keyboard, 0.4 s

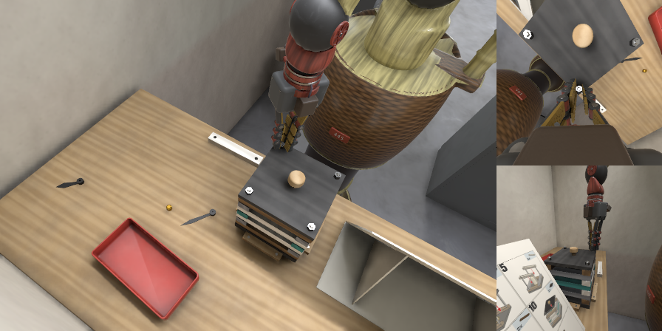R 118 498 398, 0 100 0, -94 0 -34, 12. Base. Camera 695, 7 83 55, 100 -8 0

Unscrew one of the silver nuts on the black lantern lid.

> w1 q50 x4
